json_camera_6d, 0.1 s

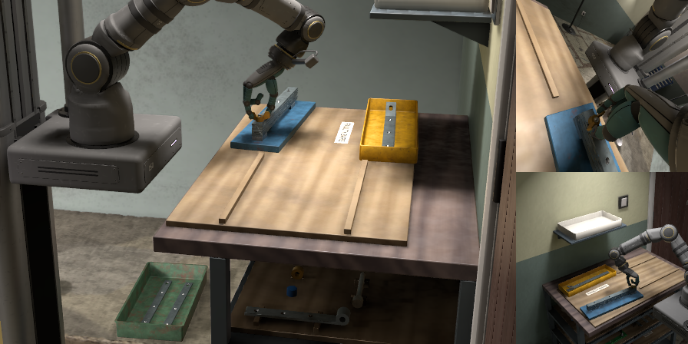R 3 -128 1870, 0 94 34, -97 8 -23, 14, tips 9 21 104, 14 58 106, 6 36 63. Base. Camera 622, 0 -94 -35
{"arm": {"position": [0.003, -0.128, 1.870], "rotation": [0.241, 0.334, -0.911, -0.971, 0.082, -0.226], "gripper": 0.014, "thumb": [0.009, 0.021, 0.104], "index": [0.014, 0.058, 0.106], "middle": [0.006, 0.036, 0.063]}, "base": [0.000, 0.000, 0.000]}

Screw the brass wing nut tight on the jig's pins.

{"arm": {"position": [0.004, -0.128, 1.872], "rotation": [0.164, 0.347, -0.923, -0.986, 0.059, -0.153], "gripper": 0.010, "thumb": [0.024, 0.024, 0.104], "index": [0.011, 0.056, 0.105], "middle": [0.006, 0.036, 0.063]}, "base": [0.000, 0.000, 0.000]}
